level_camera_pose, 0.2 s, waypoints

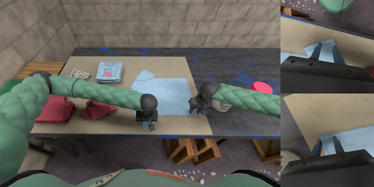R 333 666 378, 0 100 0, -100 0 1, 37. L 31 666 302, -1 100 0, -100 -1 1, 37. Base. Head 0 52. Camera 1519, 0 79 62, 100 0 0
R583667345500600500400500501037 L508667325499600500400499501037 B500500500 E500500

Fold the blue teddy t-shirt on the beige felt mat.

R583670345500600500400500501037 L508670325500600500400500500037
